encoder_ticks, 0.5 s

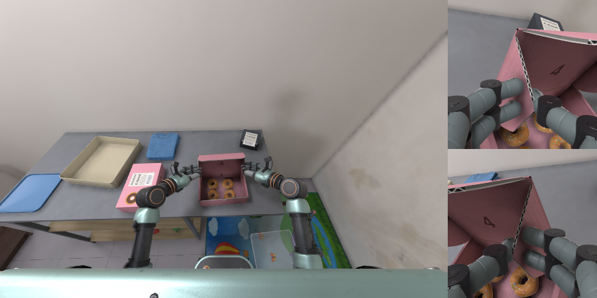R joints -12 -1 117 43 -58 64, 503 -93 190, 68 58 -46, 47 -82 -33, 2, tips 0 -10 147, 12 8 146, -12 8 145. L joints -17 -1 123 36 -54 70, 487 128 189, 74 -49 -46, -37 -87 32, 1, tips 0 11 146, 12 -7 146, -12 -8 146. Torso joints 786. Base. Head 0 50. Camera 125 11 767, 64 -1 -77, 0 -100 1
1915,2041,3382,2535,1388,2778,2,0,-10,147,12,8,146,-12,8,145,1852,2036,3443,2460,1429,2841,1,0,11,146,12,-7,146,-12,-8,146,786,0,0,2048,2048,2618

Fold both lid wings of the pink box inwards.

1772,2032,3290,2887,1612,2357,0,0,8,137,12,-4,141,-12,-4,141,1711,2007,3336,2853,1679,2366,0,0,-8,136,12,3,141,-12,6,141,786,0,0,2048,2048,2618
